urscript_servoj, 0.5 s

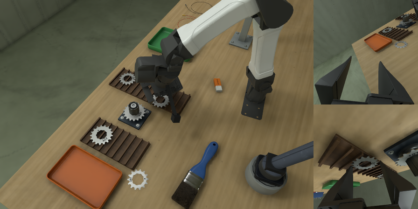R joints 33 14 111 46 118 72, 372 -150 25, 37 -33 -87, 66 76 0, 75. L joints -62 -13 160 22 15 67, 282 344 108, 88 -41 -26, -48 -69 -55, 75. Camera 188 340 665, 23 -57 -79, -93 -37 -1
servoj([0.5770, 0.2504, 1.9384, 0.7979, 2.0673, 1.2525]) # right
rq_move(0) # right
servoj([-1.0815, -0.2288, 2.7934, 0.3783, 0.2651, 1.1759]) # left
rq_move(0) # left

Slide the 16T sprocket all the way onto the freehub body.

servoj([0.5770, 0.2500, 1.9434, 0.7923, 2.0678, 1.2532]) # right
rq_move(39) # right
